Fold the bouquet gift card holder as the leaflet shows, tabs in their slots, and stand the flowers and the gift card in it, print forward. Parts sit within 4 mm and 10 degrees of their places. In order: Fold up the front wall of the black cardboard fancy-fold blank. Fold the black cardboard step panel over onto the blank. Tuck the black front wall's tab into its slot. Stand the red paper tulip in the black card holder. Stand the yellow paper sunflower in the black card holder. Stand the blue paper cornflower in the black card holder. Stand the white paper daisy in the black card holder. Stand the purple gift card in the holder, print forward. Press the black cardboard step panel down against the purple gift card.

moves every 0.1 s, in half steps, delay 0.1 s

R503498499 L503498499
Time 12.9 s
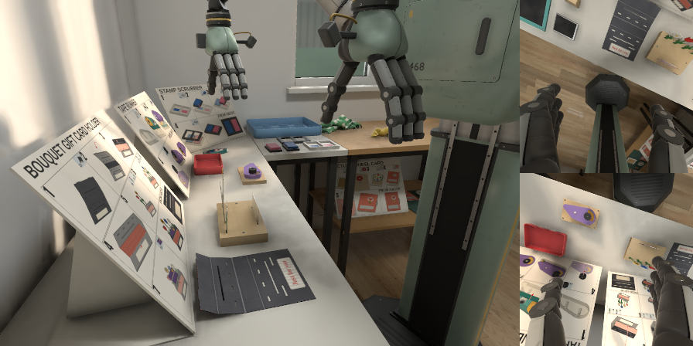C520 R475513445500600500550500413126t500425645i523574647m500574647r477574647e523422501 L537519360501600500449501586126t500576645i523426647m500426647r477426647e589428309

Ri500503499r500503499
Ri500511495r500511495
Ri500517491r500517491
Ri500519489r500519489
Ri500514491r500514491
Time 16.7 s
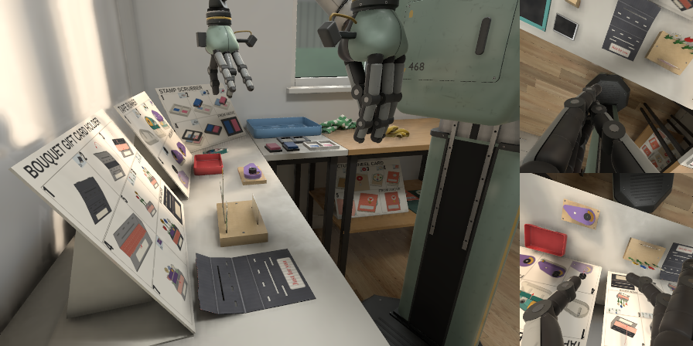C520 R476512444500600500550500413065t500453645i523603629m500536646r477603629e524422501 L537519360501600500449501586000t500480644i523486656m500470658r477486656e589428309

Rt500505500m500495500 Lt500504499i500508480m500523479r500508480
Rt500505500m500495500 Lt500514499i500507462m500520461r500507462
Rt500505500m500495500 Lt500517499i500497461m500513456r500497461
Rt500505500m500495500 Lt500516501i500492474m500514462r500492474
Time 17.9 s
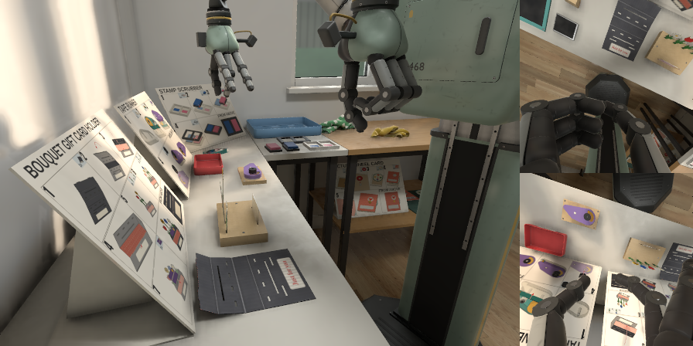C520 R476512444500600500550500413033t500468645i523603629m500519646r477603629e524422501 L537519360501600500449501586000t500501644i523489608m500488609r477489608e589428309

Rt500505500m500495500 Lt500499501m500501499 B503499510
Rt500505500m500495500 B508498527
Rt500505500m500495500 Lt500499500 B513496543
Rt500505500m500495500 B516496550
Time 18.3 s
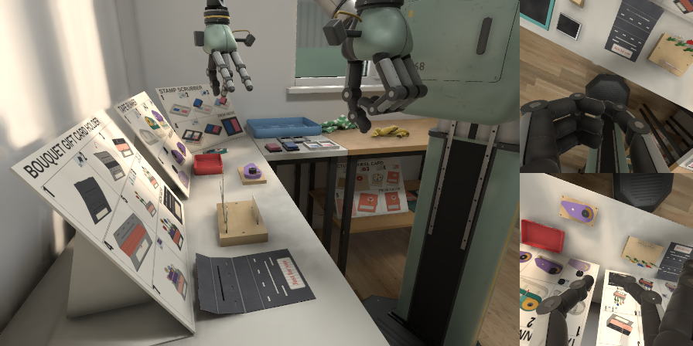C520 R473512436499600499555500416023t500473645i523603629m500513647r477603629e515422493 L539518355501600499445501583000t500501645i523489608m500488608r477489608e594428306

Rt500505500m500495500 B515496547
Rt500505500m500495500 B511497534
Rt500505500m500495500 B504499516
Rt500505500m500495500
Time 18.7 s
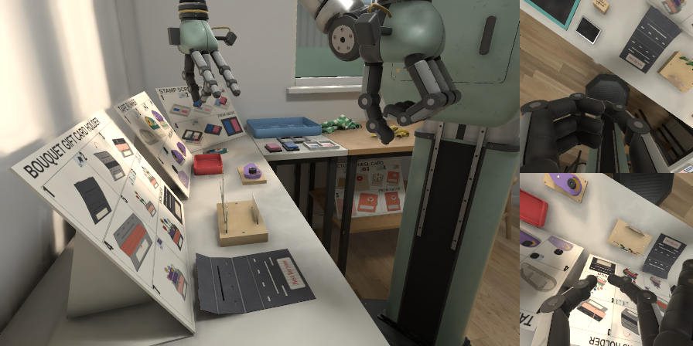C520 R466513415500600500564500424012t500479645i523603629m500508647r477603629e504422481 L541519343501600500435500576000t500500645i523489608m500488608r477489608e601428303

Rt500505500m500497500
Rt500505500
Rt500505500
Rt500505500
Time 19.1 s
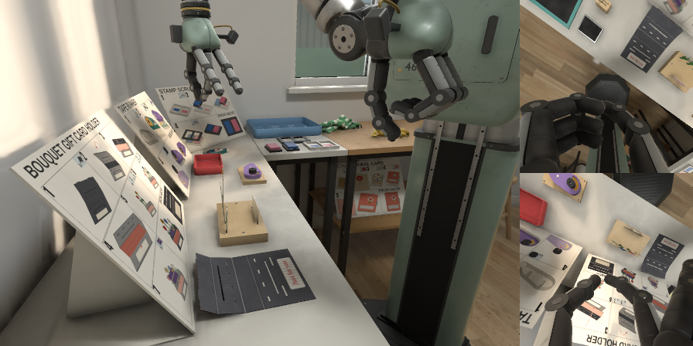C520 R467512417499600499564500423003t500484645i523603629m500504647r477603629e504422481 L542518344501600500435501576000t500500645i523489608m500488608r477489608e601428303

Rt500505500 L503500499
Rt500505500
R505496503t500505500
Rt500506500
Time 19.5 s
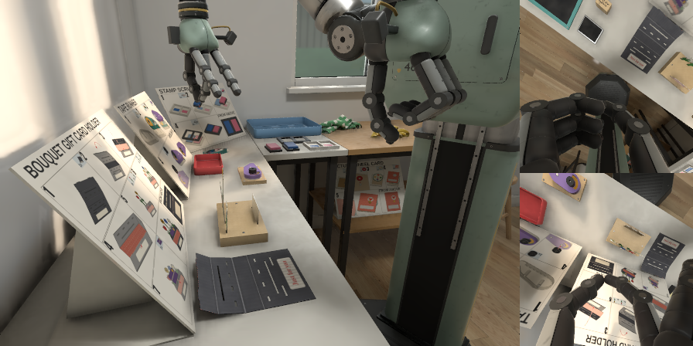C520 R467512416500600499564500423000t500489645i523603629m500505647r477603629e504422481 L542519344501600500435501576000t500500645i523489608m500488608r477489608e601428303

Rt500504498i500499501m500494497r500499501
Rt500506497i500494505m500490495r500494505
R500496504498502499500t500503498m500493497
R497496512496504498500i500494505r500494505
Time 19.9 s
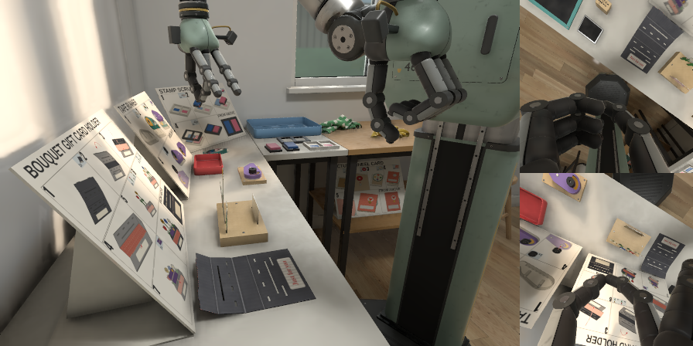C520 R466512417500600499564500423000t500491645i523600632m500505646r477600632e504422481 L542519344501600500435501576000t500500645i523489608m500488608r477489608e601428303

R492496516496506500500i500495504r500495504
R490496522494506499500i500495503m500495498r500495503
R487494527492508498500i500497502r500497502e506512529
R487496532491510496500i500498501r500498501e508514535
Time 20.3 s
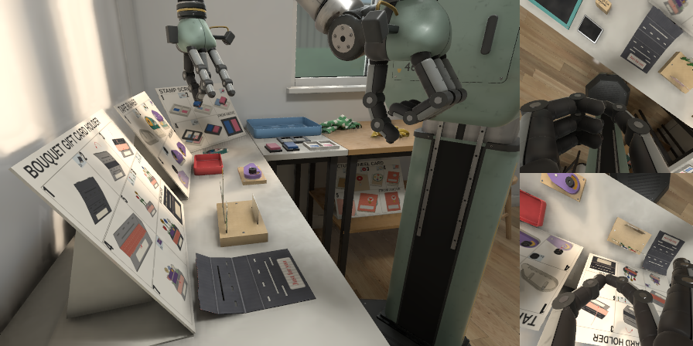C520 R464512421501600495561496421000t500491645i523593637m500505647r477593637e505424487 L542519344501600500435501576000t500500645i523489608m500488608r477489608e601428303

R486498535489510495500t500502499i500498501r500498501e505520540
R485502537486510496500e506528545
R486508540483512494500e506534549
R488512539482512491500
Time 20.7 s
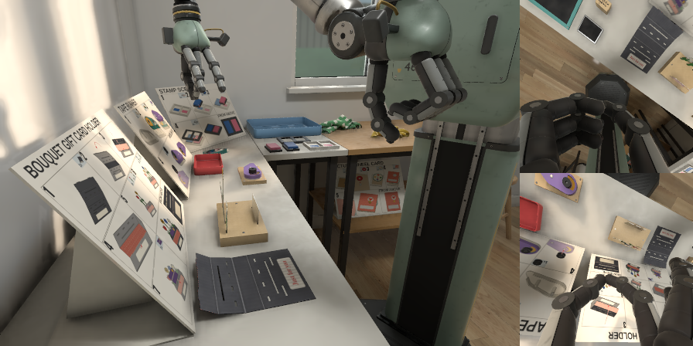C520 R460512428504599485554485417000t500490645i523591638m500505647r477591638e507431498 L542519344501600500435501576000t500500645i523489608m500488608r477489608e601428303

R489516537482510491500t500503498m500496498
R493524534481510489500
R497530530479508488500
R501538521477506487500t500502499
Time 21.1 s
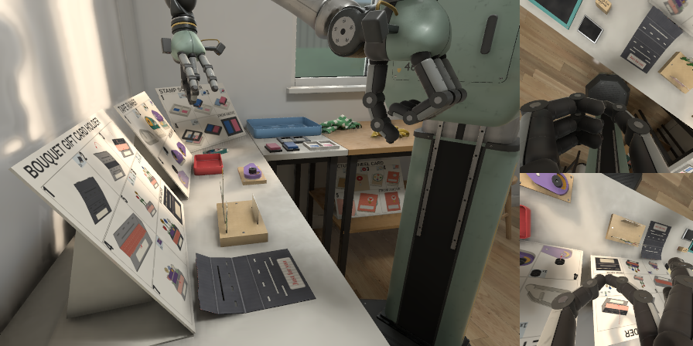C520 R458517436510595470546469417000t500490645i523591638m500505646r477591638e507443510 L542519344501600500435501576000t500500645i523489608m500488608r477489608e601428303

R504544511476504486500
R508550497474502485500
R514554484475500484500e486584520
R518556471475496484500e480590510
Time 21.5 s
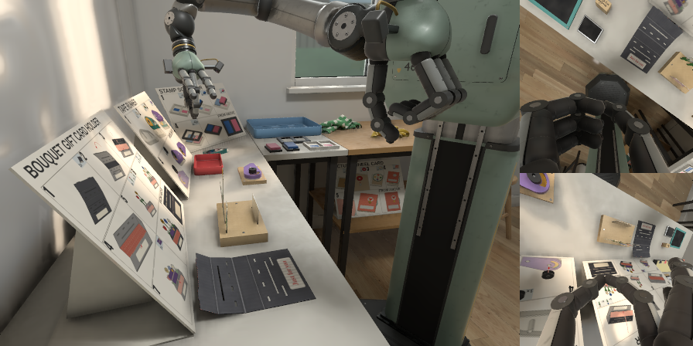C520 R458527437519586452539448424000t500490645i523591638m500504646r477591638e506460516 L542519344501600500435501576000t500500645i523489608m500488608r477489608e601428303

R523556456474490485500e474594499
R527554442474486485500e468592483
R534552428475484484500
R539546417476482486500e462586464
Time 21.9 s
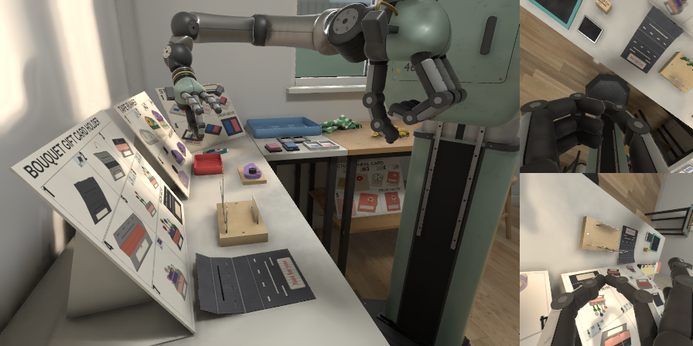C520 R463539426533571438538430439000t500490645i523591638m500504646r477591638e499480514 L542519344501600500435501576000t500500645i523489608m500488608r477489608e601428303

R543540408478478490500e455576450
R548530399479474492500e453564436
R551524396481470493500e450554423
R557520394485468495500t500502499m500497498e449544412
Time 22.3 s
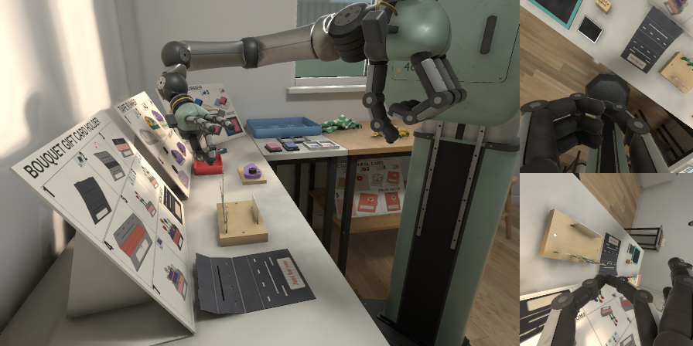C520 R473547405550558436541418459000t500490645i523591638m500504646r477591638e490494501 L542519344501600500435501576000t500500645i523489608m500488608r477489608e601428303

R557512397487466499500e452530405
R562506401488464501500e455516399
R560502409491464505500e457500398
R556498418496466509500e464484399
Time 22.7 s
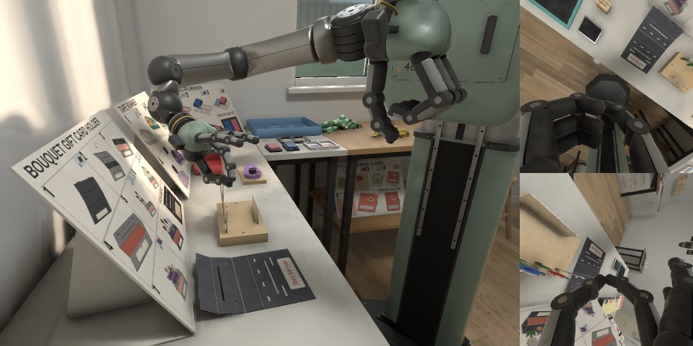C520 R485550383567551446548415478000t500490644i523591638m500505646r477591638e480497480 L542519344501600500435501576000t500500645i523489608m500488608r477489608e601428303

R553496425497464512500e470470395
R547496434499466515500e472462394
R539494445500468518500e482458403
R531492453501468521500e490448405
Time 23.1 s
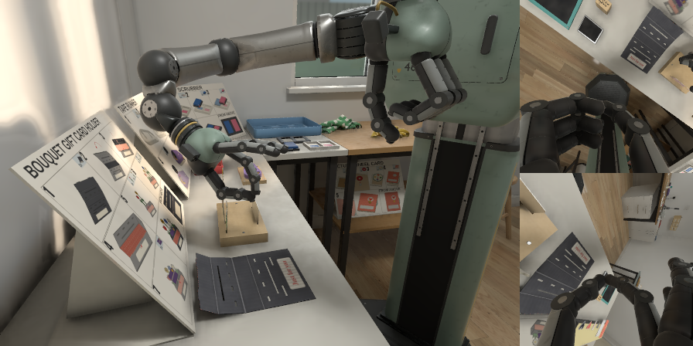C520 R495550368573557464560420494000t500490644i523591638m500505646r477591638e474490459 L542519344501600500435501576000t500500645i523489608m500488608r477489608e601428303

R522492462505470522500e493438406
R512492470507472523500e501436412
R505490476506474525500e506436421
R498488481506478525500e517436426
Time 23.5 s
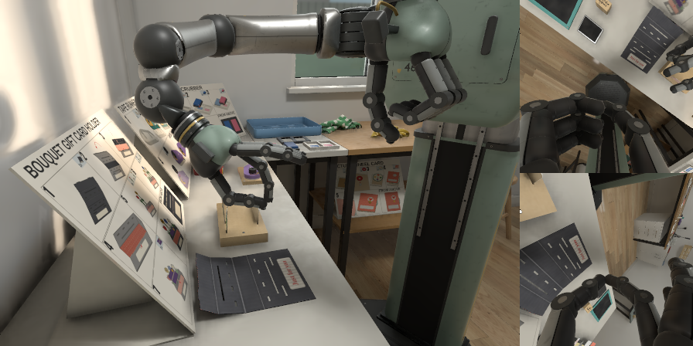C520 R499549360569570483572431506000t500490644i523591638m500505646r477591638e475477441 L542519344501600500435501576000t500500645i523489608m500488608r477489608e602428303

R489486486508480526500e518434433
R483484490508482526500e522438440
R479480492506484525500e525440448
R477480493506486525500e527444453
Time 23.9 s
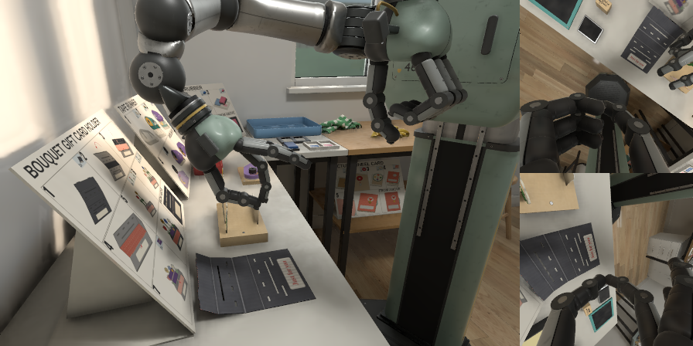C520 R495546357556582496582445514000t500490644i523591638m500505646r477591638e479463429 L542519344501600500435501576000t500500645i523489608m500488608r477489608e601428303

R475480497507488523500e527452457
R476478500506490520500e527456462
R478478499505492518500e523462469
R480480500504494515500e522468473
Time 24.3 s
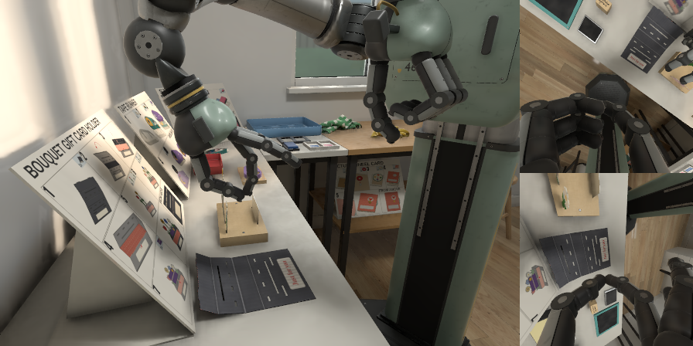C520 R489542357543590504588457519000t500490644i523591638m500505646r477591638e484453423 L542519344501600500435501576000t500500645i523489608m500488608r477489608e601428303

R482482500503494512500e520474476
R487486500504496511500
R493488501503498508500
R497494501
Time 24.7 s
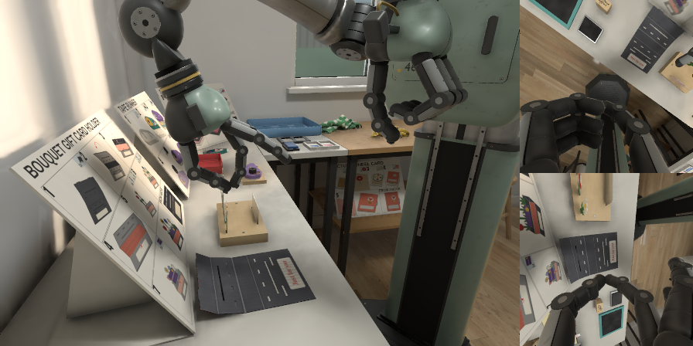C520 R485539357534594508591465521000t500490644i523591638m500505646r477591638e487448420 L542519344501600500435501576000t500500645i523489608m500488608r477489608e601428303

R499496502
hold
hold
hold
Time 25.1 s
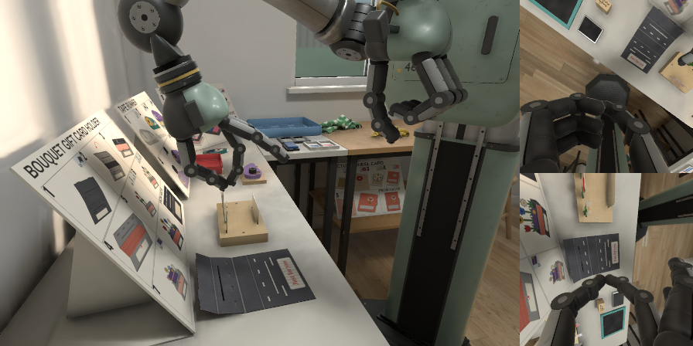C520 R484538357534594508591465521000t500490644i523591638m500505646r477591638e487448419 L542519344501600500435501576000t500500645i523489608m500488608r477489608e601428303

R504514502 L490524502498512510500
R504530502 L479548503494522517500
R502540501 L474560503493526519500
R502538501 L474560503494526522500
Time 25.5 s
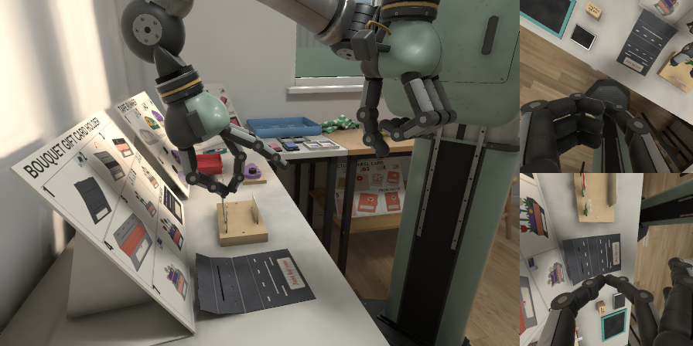C520 R485544357534594508591465521000t500490644i523591638m500505646r477591638e486451419 L538527344491600497446497584000t500500645i523489608m500488608r477489608e598432302

R502536501499500502500 L476558504494526522500
R504536502 L476558504493528523500
R504536502 L476558504493528523500
R503536504 L477558502494526522500e485538484
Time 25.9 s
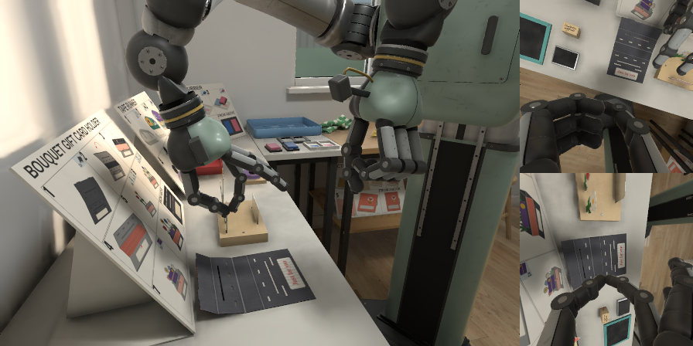C520 R485552357533594508592466521000t500490644i523591638m500505646r477591638e484456418 L531540345475597497465494594000t500500645i523489608m500488608r477489608e595439298

R501538503 L475558501494526522500
R502538501 L475558501494526522500
R504536502 L475558501494526522500
R504532502 L475558501494526522500
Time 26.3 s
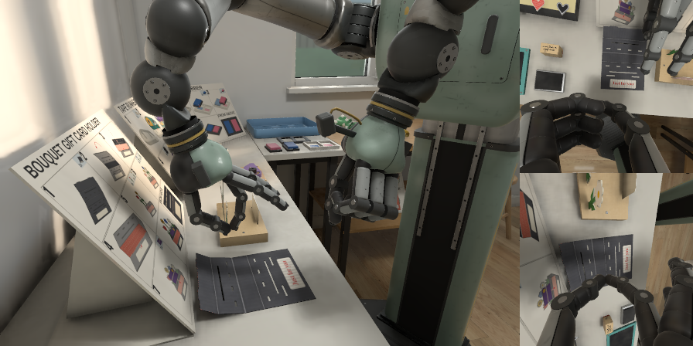C520 R484561357533594508592466521000t500490644i523591638m500505646r477591638e483461417 L525553345460592499485494599000t500500645i523489608m500488608r477489608e592449295

R502520501 L475558501494526522500
L475560501493528523500
L475558501493528523500e509566476
L478556501494524522500e513564477
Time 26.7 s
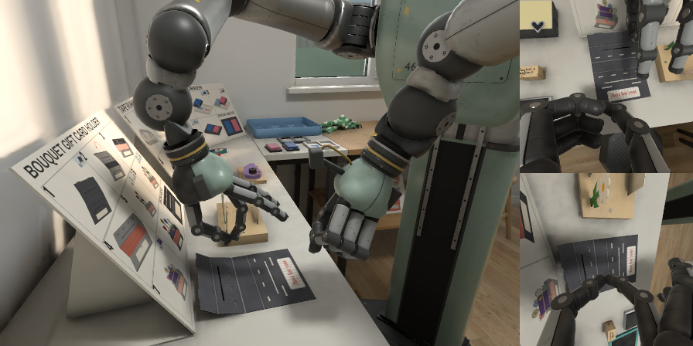C520 R484564357533594508592466521000t500490644i523591638m500505646r477591638e483463417 L519566346446584505507498600000t500500645i523489608m500488608r477489608e592463290

L485534499498514514500
L496512498499506506500
hold
hold
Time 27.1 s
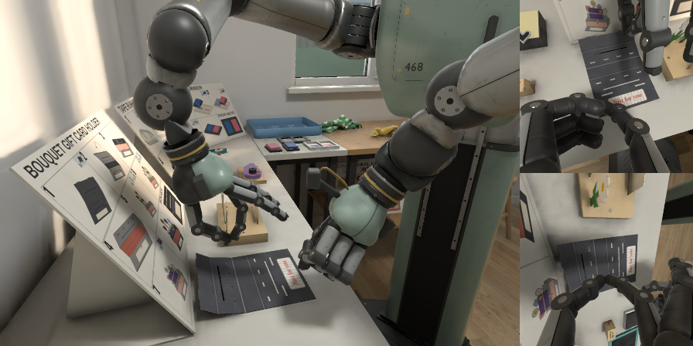C520 R484563357533594508592466521000t500490644i523591638m500505646r477591638e483463417 L517571346442581508514500599000t500500645i523489608m500488608r477489608e593469288

L501498503
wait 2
Rt500501499
Rm500497499
hold
Rt500502499
hold
Rm500497499
R501498503 L502496501
hold
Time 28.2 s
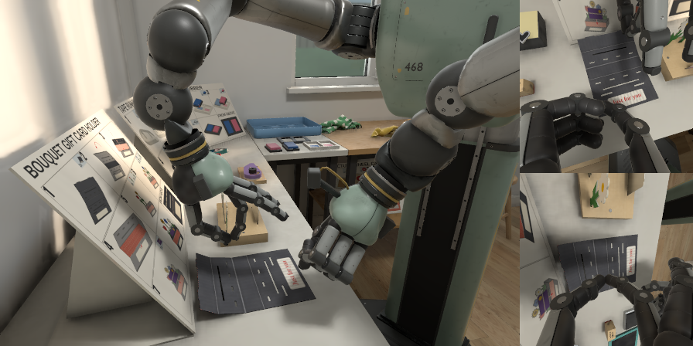C520 R484563357533594508592466521000t500490644i523591638m500505646r477591638e483463417 L517571346441581508513500599000t500500645i523489608m500488608r477489608e593468288

hold
hold
R503500499 L503516504
R504502497499500497500 L501532507
R504504495500500496500 L500540509501500498500
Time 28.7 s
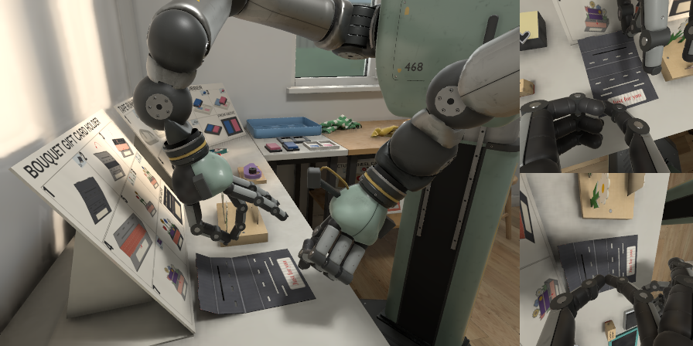C520 R484564357533594508592466521000t500490644i523591638m500505646r477591638e483463417 L517573346442581508514500599000t500500645i523489608m500488608r477489608e592471288

R504504495 L501538507
R504504495501500498500m500496498 L502530505
R506504496501500498500 L501520503
R505502498501500498500 L501514503
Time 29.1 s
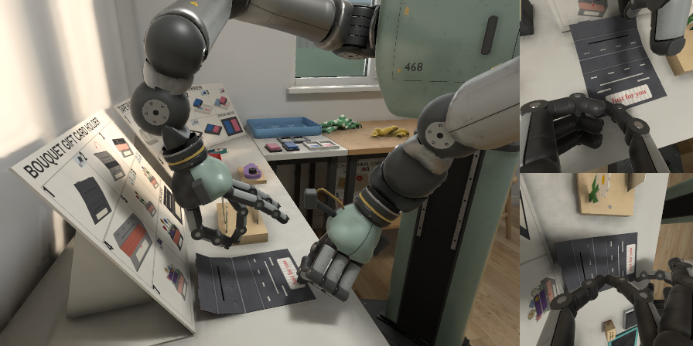C520 R485565355536593508591464521000t500490644i523591638m500504646r477591638e484465415 L517581348442581508514500599000t500500645i523489608m500488608r477489608e591477289

L504510502
Rm500497499 L513504501
R501498503 L522502501
L528502502
